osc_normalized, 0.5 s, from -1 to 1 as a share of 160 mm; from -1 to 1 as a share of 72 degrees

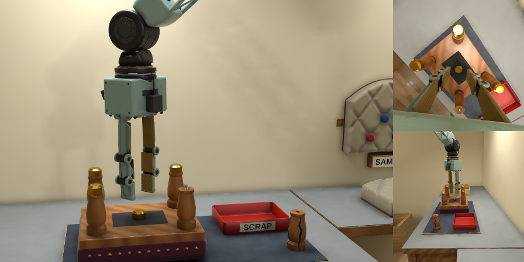R 825 -464 950, -1 0 -100, -70 -71 0, 56. Base. Camera 896 626 1268, -18 -97 -18, -98 18 1

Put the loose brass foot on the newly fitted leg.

[0.001, -0.001, -0.106, 0.000, 0.000, 0.000, 0.47, 0.000, 0.000, 0.000]
